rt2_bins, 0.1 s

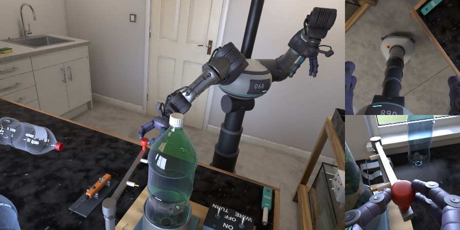R 334 -570 249, 54 -77 -33, -82 -57 1, 17, tips 0 -14 96, 8 14 96, -8 14 97. L 324 -35 416, 0 0 -100, 0 -100 0, 83, tips 0 50 96, 8 -49 97, -8 -49 97. Camera 864 -734 615, -81 36 -45, 37 93 8

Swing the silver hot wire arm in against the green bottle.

0 132 132 127 129 127 121 249 128 128 128 128 128 128 128 128 128 128 128 128 128 128 128 0 128 128 128 128 128 128 128 128 128
